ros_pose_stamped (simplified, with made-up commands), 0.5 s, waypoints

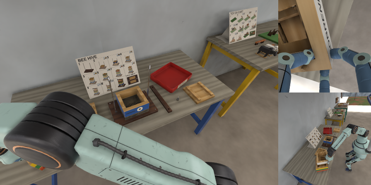R 455 448 923, 18 -9 -98, -89 42 -20, 22, tips 0 -21 147, 16 8 144, -15 9 144. Base. Camera 40 168 1521, 57 -37 -74, -54 -84 0
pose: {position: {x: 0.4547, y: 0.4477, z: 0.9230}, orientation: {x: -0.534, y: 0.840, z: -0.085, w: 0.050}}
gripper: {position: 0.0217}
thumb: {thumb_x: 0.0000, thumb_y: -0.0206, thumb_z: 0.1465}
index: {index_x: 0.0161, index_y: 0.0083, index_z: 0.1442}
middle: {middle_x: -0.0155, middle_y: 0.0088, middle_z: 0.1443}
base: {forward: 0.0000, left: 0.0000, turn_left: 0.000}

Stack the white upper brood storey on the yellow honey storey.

pose: {position: {x: 0.4697, y: 0.4881, z: 0.9161}, orientation: {x: -0.539, y: 0.836, z: -0.085, w: 0.058}}
gripper: {position: 0.0069}
thumb: {thumb_x: 0.0000, thumb_y: 0.0083, thumb_z: 0.1285}
index: {index_x: -0.0115, index_y: -0.0086, index_z: 0.1247}
middle: {middle_x: 0.0121, middle_y: -0.0092, middle_z: 0.1248}
base: {forward: 0.0001, left: 0.0000, turn_left: 0.000}
